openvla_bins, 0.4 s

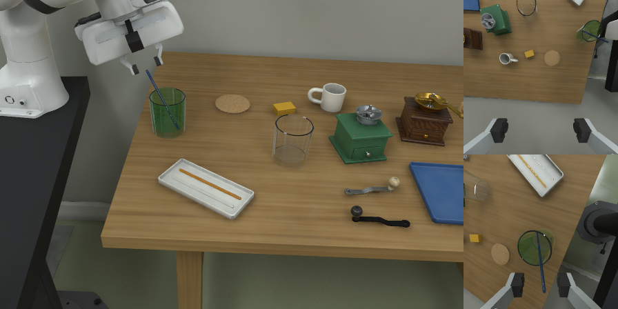R -180 -190 895, 30 83 47, -93 37 -7, 40. L 60 -473 888, 2 82 57, -100 3 -1, 80. Camera 581, 5 -78 -62

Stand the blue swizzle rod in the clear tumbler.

108 106 156 122 171 114 127 128 128 128 128 128 128 255
